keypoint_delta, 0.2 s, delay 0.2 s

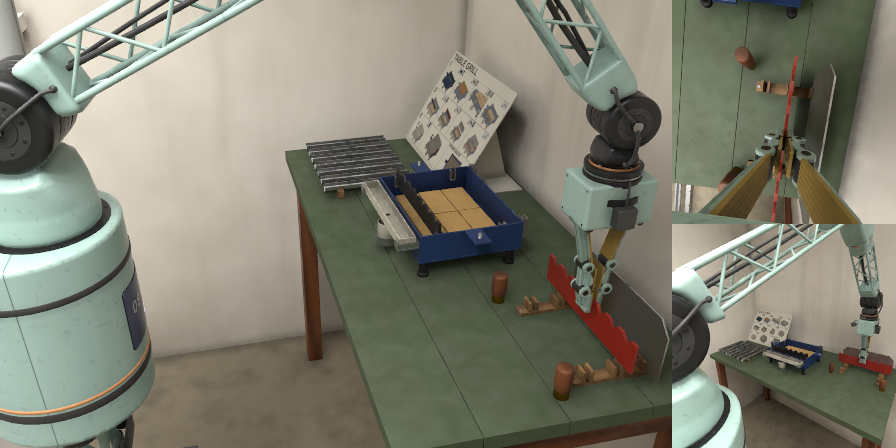R 428 704 970, 1 100 0, 98 0 20, 4. Base. Camera 795, -1 49 87, 100 3 0

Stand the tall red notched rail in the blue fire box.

R486425543504500500495500498 B500500500
